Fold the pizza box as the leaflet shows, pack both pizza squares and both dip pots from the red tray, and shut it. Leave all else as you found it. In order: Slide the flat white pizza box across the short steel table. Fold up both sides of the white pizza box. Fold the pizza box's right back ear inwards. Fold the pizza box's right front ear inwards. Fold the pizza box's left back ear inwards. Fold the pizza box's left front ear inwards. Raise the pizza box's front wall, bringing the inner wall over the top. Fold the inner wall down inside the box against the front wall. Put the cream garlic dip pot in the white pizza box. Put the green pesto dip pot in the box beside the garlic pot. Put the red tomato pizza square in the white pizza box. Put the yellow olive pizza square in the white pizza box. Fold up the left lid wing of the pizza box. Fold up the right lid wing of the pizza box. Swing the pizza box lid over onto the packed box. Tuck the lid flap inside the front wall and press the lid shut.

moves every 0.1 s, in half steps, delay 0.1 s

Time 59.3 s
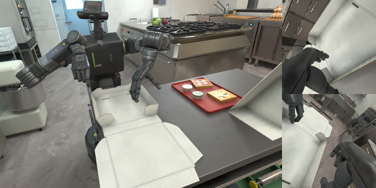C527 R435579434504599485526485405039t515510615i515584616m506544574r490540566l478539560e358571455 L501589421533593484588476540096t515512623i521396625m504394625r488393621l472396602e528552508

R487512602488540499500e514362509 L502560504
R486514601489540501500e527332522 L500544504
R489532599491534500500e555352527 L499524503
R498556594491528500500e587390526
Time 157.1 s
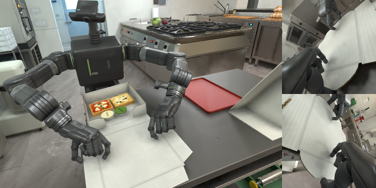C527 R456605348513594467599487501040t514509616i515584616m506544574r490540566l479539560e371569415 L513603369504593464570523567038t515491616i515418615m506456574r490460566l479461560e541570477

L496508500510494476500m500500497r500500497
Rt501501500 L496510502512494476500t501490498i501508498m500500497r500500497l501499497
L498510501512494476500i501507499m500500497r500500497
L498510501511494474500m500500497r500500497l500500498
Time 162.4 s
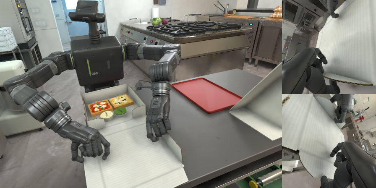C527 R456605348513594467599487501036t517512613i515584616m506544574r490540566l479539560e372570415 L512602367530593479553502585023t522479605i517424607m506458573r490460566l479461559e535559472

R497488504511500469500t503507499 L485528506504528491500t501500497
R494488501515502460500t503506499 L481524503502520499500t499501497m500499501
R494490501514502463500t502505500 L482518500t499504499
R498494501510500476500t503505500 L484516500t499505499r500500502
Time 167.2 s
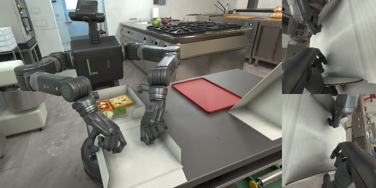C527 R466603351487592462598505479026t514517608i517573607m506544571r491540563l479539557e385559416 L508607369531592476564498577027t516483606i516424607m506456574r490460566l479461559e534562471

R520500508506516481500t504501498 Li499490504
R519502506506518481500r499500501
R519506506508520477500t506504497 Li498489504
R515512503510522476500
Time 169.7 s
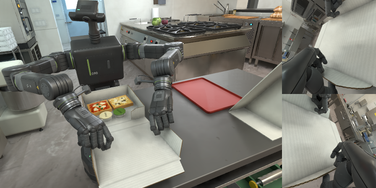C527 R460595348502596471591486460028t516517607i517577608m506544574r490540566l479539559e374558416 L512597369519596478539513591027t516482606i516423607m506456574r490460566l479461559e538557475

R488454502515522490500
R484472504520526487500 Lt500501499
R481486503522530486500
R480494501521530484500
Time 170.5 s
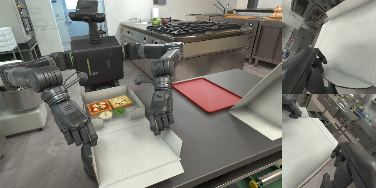C527 R455588348512599493569486429028t516517607i517577608m506544574r490540566l479539559e370555416 L512597369519596478539513591028t516483606i516423607m506456574r490460566l479461559e538557475

R481512503522530486500
R483516502521530484500
R484522504521530484500 L500504500502506495500
R487530505521530484500 L499508498502514487500
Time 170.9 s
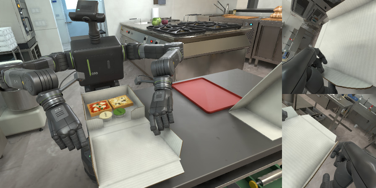C527 R451591349523597505550492414028t516517607i517577608m506544574r490540566l479539559e366556417 L512598369520596478540512591028t516483606i516423607m506456574r490460566l479461559e538557475

R492548506520528487500 L499514498505518484500
R498564508518526488500 L499514498507520483500
R507572510511518492500 L496520500509524479500
R517566511e510526497 L495522503511526474500
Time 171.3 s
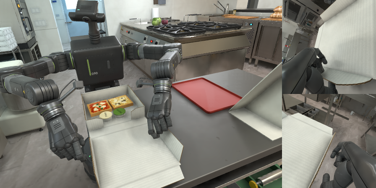C527 R451601350531594511535499406028t516517607i517577608m506544574r490540566l479539559e364560417 L512600368527594479551505586028t516483606i516423607m506456574r490460566l479461559e536558473

R521544509 L493522504509524475500
R519522510 L493516504508518477500
R511506508 L493512504508516480500
L491510505508514480500
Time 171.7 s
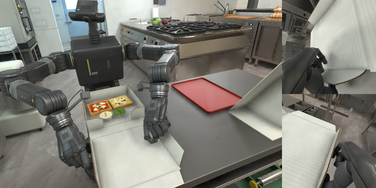C527 R454609351533594511534500406028t516517607i517577608m506544574r490540566l479539559e366563416 L511604368538590480562491578028t516483606i516423607m506456574r490460566l479461559e533559470

L492508502506510481500
L489508501507504483500
L488502499506500486500
R501498502 L486502499505500488500i500500501
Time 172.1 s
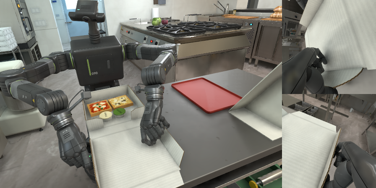C527 R455609351533594511534500406028t516517607i517577608m506544574r490540566l479539559e366563416 L510605368548586481565480573027t517483607i516424607m506456574r490460566l479461559e529558468

L486502499505500488500
L483502498505500488500
L480500497505500488500i499497501
Rt501500499 L478498496503500494500i499496502
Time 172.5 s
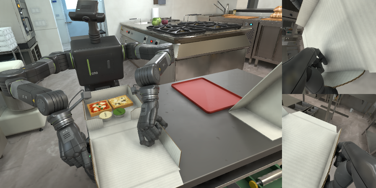C527 R455609351533594511534499406028t515517607i516577608m506544574r490540566l479539559e366563416 L509605367554583484563473573027t517484607i517427607m506456574r490460566l479461559e525557465

L475494495499500503500t499498499
L475492495496500514500i499496502
L479490495492494523500i500497501
Rt502500500i499500500 L484488495488488529500i500500499e515504508
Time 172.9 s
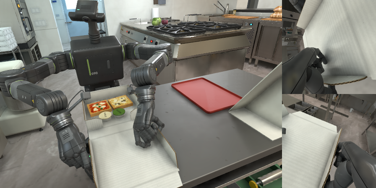C527 R454609351533594511533500406027t515518606i516577608m506544574r490540566l479539559e366564416 L505604366551584483564476573029t515483607i516422609m506456574r490460566l479461559e522556464

L487488498487484532500t501498499
Rt503500500 L487486498486484533500t502498498i500501499
L486490496488486529500i500501500
L484494495490484524500t503497498
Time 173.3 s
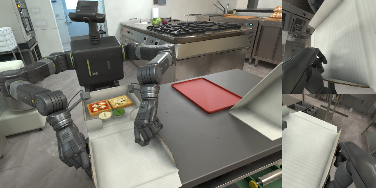C527 R454609351533594511533500406027t515518606i516577608m506544574r490540566l479539559e366564416 L504603365536591480559494580028t514483607i516423608m506456574r490460566l479461559e527557466

L482498496492484520500
Rt504499500 L479498495492484520500t504497498
Ri500499500 L479502495492480523500
Rt505499500 L478508493489478526500t506497497
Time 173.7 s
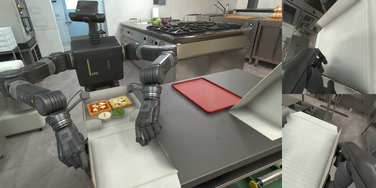C527 R453609351533594511533499406027t514518606i516577608m506544574r490540566l479539559e365564416 L503603364526594479549506587029t512484607i516424608m506456574r490460566l479461559e530560468

L481516494492482520500
L485526497t509496497
Rt506499500 L486522499t509497497
L488512499t508498498
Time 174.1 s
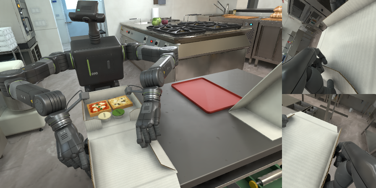C527 R453609351533594511533499406027t515518606i516577608m506544574r490540566l479539559e365564416 L501605363520595477542512590025t514481606i516424608m506456574r490460566l479461559e531561468

L492496502t507501499
Rt505499500 L502480504
L508472507e503484505
L519470510t502503500
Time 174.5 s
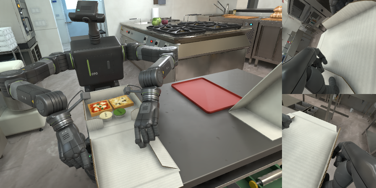C527 R454609351533594511534500406027t518517606i516576608m506544574r490540566l479539559e366564416 L500604363519596478542512590024t521479605i516424608m506456574r490460566l479461559e530561468

Rt502499500 L528476514498500501500t501504500
Rt501499500 L536480517t501504500
Rt500499500 L543474518t500504500
Rt499499500i500501500 L543462518t499504500
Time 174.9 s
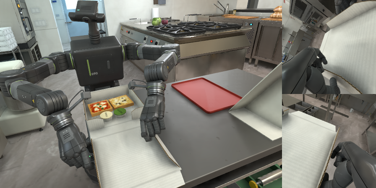C527 R455609351533594511534499406027t519517607i516576608m506544574r490540566l479539559e366564416 L506600365519595477542513590026t522481606i516424608m506456574r490460566l479461559e534559471

L532466513t495503500
Rt498499500 L515482508t495501500
Lt496499500
Rt498500500
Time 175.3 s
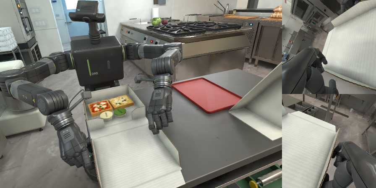C527 R455609351533594511534499406029t518516607i516577608m506544574r490540566l479539559e366564416 L511595367519595477542513590028t517483607i516424608m506456574r490460566l479461559e537557474

Rt499501500
hold
R495496503502500499500t499497502i499503502 L497494504t500502501i500498500
R475496504504498498500t499492509i499508510 L495472507t499508508i499492508
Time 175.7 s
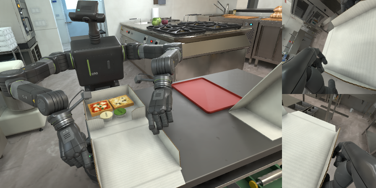C527 R455609351533594511534500406028t516517607i516577608m506544574r490540566l479539559e366564416 L511595367519595477542513590027t516483607i516424608m506456574r490460566l479461559e537557473

R454498507504496495500t499489515i499510517 L488448511t499511514i499487517
R448498514508490489500t498489514i500511514 L468442524503502501500t497516515i499484515e495466503
R456498519512486484500t502492509 L446456540504506500500t498518510i500487509
R469498523515484481500t500496503 L433478549507508501500t501517503i501486500
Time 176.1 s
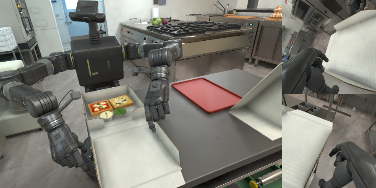C527 R447608353537591518539502408049t515503623i515591625m506544574r490540566l479539559e357566418 L506586371519596478543512589055t514501624i515404625m506456574r490460566l479461559e537552475

R476498522517484482500t502499501 L431490553507508501500
R478498523516484480500 L427496555508506502500t501506499
R478496523515484481500t499500500 L426496557508506502500
R479498525515484481500 L426496557508506502500i500499500e496484502
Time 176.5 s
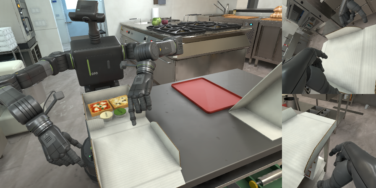C527 R442608358546583531548506413050t516502625i515592625m506544574r490540566l479539559e352572419 L492585380517597482547508588072t515512623i515395624m506456574r490460566l479461559e538549476

R481496524516484483500 L425494556507508501500e494482501
R481498524517484482500 L425496556507508501500e489482497
R481498524516484480500 L427498555507508501500e487486493
R481500524515484481500 L427498555508506502500e485484492
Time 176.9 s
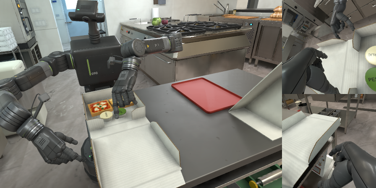C527 R439608362551575543557508418050t515502625i515591625m506544574r490540566l479539559e350575420 L480585389516598485551505586072t515512623i515394624m506456574r490460566l479461559e537547476

R482500526516484483500 L425498556508508502500
R481496524516484483500 L425496556508508502500
R482498526516484480500 L427502555507508501500
R485502524516484480500 L436524545505506502500
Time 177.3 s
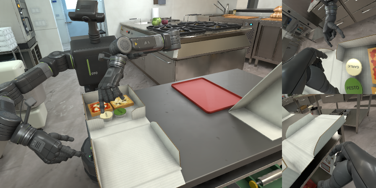C527 R435608366554564555566509425050t515502625i515591625m506544574r490540566l479539559e349580422 L465585400514598489555502584072t515512623i515394624m506456574r490460566l479461559e534544475

R491504525517486482500 L448548534505504502500
R505508527516488483500 L467568520
R522512529515492485500 L483570507e492528484
R536510526510496490500e514516497 L494562501
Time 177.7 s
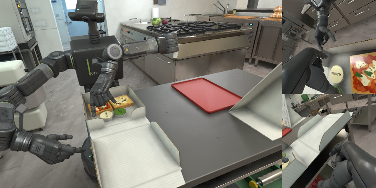C527 R435608371556550566573508432050t515502625i515591625m506544574r490540566l479539559e349585422 L456594405513599491557499582072t515512623i515394624m506456574r490460566l479461559e531546472

R544504522 L496548500
R540498520 L490534498
R534498516 L486524499
R522496511500500500500 L487518498
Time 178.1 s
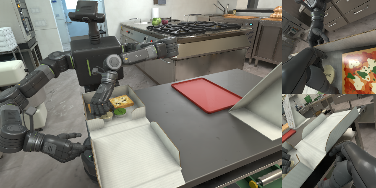C527 R443610375557546568574508433050t515502625i515591625m506544574r490540566l479539559e352587422 L454604404513599491557500582072t515513623i515394624m506456574r490460566l479461559e529551469

R514494506 L493516499
R506488503497500499500 L498516501
R504480503496500497500 Lt502497501
R501470502495500498500
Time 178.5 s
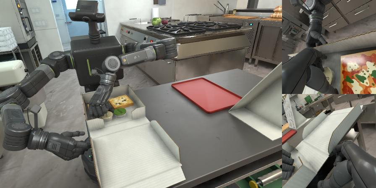C527 R444609376557547568574507433050t515502625i515591625m506544574r490540566l479539559e353587422 L453604404513599490557501582073t513515622i513396624m506456574r490460566l479461559e529551469

R501464502495500498500i500501500 Lt503496502i503498500
R501460502489500501500 Lt504495502
R501460502485500501500 Li504497499
R504454503482500505500i501501500 Lt504494502
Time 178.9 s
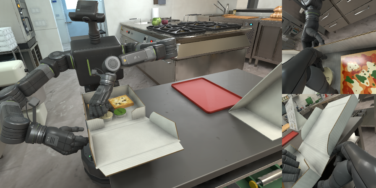C527 R444603376557550566574504433050t515502625i514591625m506544574r490540566l479539559e351585422 L453604404513599490557501582074t513515622i514396624m506456574r490460566l479461559e529551469

R506450506481498508500e494464497 Lt504493502i504497499
R507450512480494509500e494460497 Lt505492502i504496499
R503456519475492509500 Lt505491503
R498464526476488510500 Lt505491503i504496499
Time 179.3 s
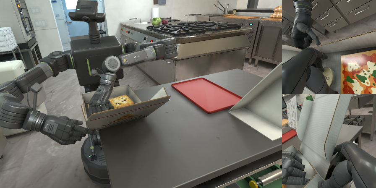C527 R445595377553560560575499434051t515502625i514592625m506544574r490540566l479539559e349579421 L453604404513599490557501582073t514515622i515395624m506456574r490460566l479461559e529551469

R494470531476486510500i502500500
R491474534477484512500 Lt505491503
R491480534477484512500 Lt505490503
R495486525 Li504497499
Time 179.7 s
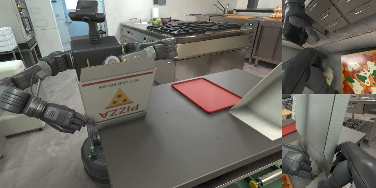C527 R443590382544572554580495441051t515502625i515592625m506544574r490540566l479539559e347574421 L453604404513599490557501582074t514514622i515395624m506456574r490460566l479461559e529551469

R498494510
R503502489507506496500 Lt505489503
R510508472516512492500i501499501
R514514463522518486500 L499504503t505489504i503496499
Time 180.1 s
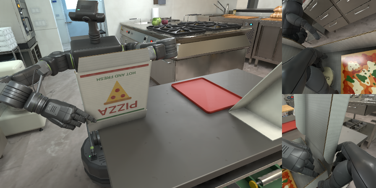C527 R443590383543573553581495442051t515502625i516593625m506544574r490540566l479539559e346573422 L454604404513599491556500583073t515514622i516395624m506456574r490460566l479461559e529551469

R514516463522518486500i500498500 L500492504
R507510476515514490500i500498500 L501470511t505489503
L502448517
L502432526t500499500i498502500e506464515
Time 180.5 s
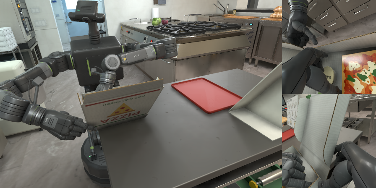C527 R446592376553563557574497433050t515502625i516591626m506544574r490540566l479539559e349577421 L453602404513599492557499582065t519504625i518391623m506456574r490460566l479461559e529550469

L501432536t496507498i497503501e508460519
R503498505500500500500 L500438538t496509498
Ri499500500 L500444534t497507498
L501460522
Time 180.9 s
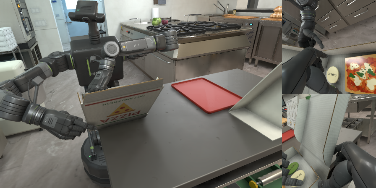C527 R446592377554563557574497433050t515502625i516591626m506544574r490540566l479539559e348577421 L453589410513599491557500582070t516510624i516394623m506456574r490460566l479461559e530543472

R501498502
hold
Ri501500500
hold
hold
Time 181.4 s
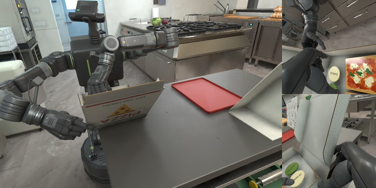C527 R446592377554562557574497433050t515502625i515591625m506544574r490540566l479539559e349577421 L453586412513599491557500582071t515512623i516394624m506456574r490460566l479461559e531541474

hold
R503496505i500501500 L502498504
hold
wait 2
L496496536497512499500t500492501i500503501
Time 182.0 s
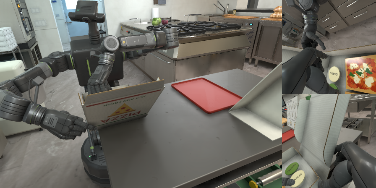C527 R446592377554562557574497433051t515502625i515592625m506544574r490540566l479539559e349577421 L454586412513599491557500582071t515512623i516394624m506456574r490460566l479461559e531541474

Ri501499500 L488494567496524497500t499490502i499508502
L482490589494534497500i499511502e527496524
L479488588493538495500t500494500i500507500e521492523
L477488585493540495500i500504500e519496519
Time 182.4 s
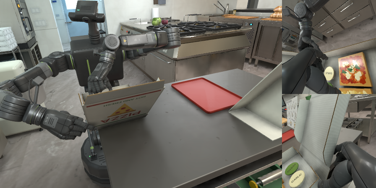C527 R446592377554562557574497433050t515502625i515592625m506544574r490540566l479539559e349577421 L451585424513598486569501573057t515503625i515404626m506456574r490460566l479461559e535540478

L476490583494542494500t500497500i500503500e515496515
L476490583495542496500t500498500i500505500
L477490585495540496500t500493501i500509501m500500498r500499498l500500499
L475502590495538496500t500499500i500501500m500501500r500499500l500500501
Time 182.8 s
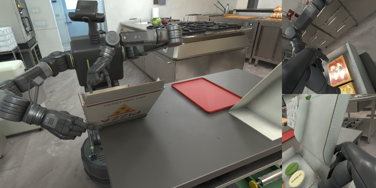C527 R446592377554562557574497433050t515502625i515592625m506544574r490540566l479539559e349577421 L447583437513597479584501554052t515499625i515408626m506456574r490460566l479461559e537539480

L475518590495534496500i500498500m500500501l500500501
L481548567496522497500m500500501r500500501l500500501
L489570540e500528487
L500568509
